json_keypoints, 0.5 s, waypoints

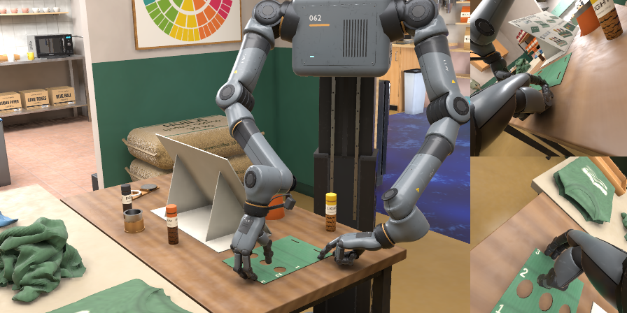R 562 -122 830, -31 19 -93, 79 -49 -37, 45, tips 17 17 124, 26 77 125, 6 79 125, -13 40 67. L 436 68 789, 1 -33 -94, -2 94 -33, 0, tips 35 -77 95, 30 -110 121, 6 -40 65, -13 -37 59. Base. Camera 1749 239 1459, -91 -32 -26, -32 95 -3
{"right": {"points": [598.9, -144.9, 941.4, 536.0, -105.9, 841.5, 587.1, -137.9, 817.9], "thumb": [16.8, 16.8, 123.7], "index": [26.2, 76.7, 125.0], "middle": [5.6, 79.2, 125.3], "ring": [-13.1, 40.3, 67.0]}, "left": {"points": [434.4, 107.9, 902.5, 435.3, 77.7, 785.9, 435.8, 58.8, 792.6], "thumb": [35.0, -77.1, 94.7], "index": [29.5, -110.2, 120.5], "middle": [5.6, -40.0, 64.9], "ring": [-13.0, -37.4, 59.3]}, "base": [0.0, 0.0, 0.000]}

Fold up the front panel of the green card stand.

{"right": {"points": [602.2, -144.6, 942.3, 543.3, -108.1, 841.3, 581.6, -132.1, 822.2], "thumb": [16.1, 16.8, 123.5], "index": [26.4, 76.5, 125.0], "middle": [5.6, 69.0, 122.7], "ring": [-12.9, 40.5, 66.3]}, "left": {"points": [435.7, 105.0, 888.5, 437.1, 83.3, 770.1, 437.9, 64.0, 775.3], "thumb": [35.1, -77.4, 94.3], "index": [26.6, -82.2, 126.4], "middle": [5.6, -39.9, 65.6], "ring": [-12.8, -37.4, 59.2]}, "base": [-0.1, 0.0, 0.001]}
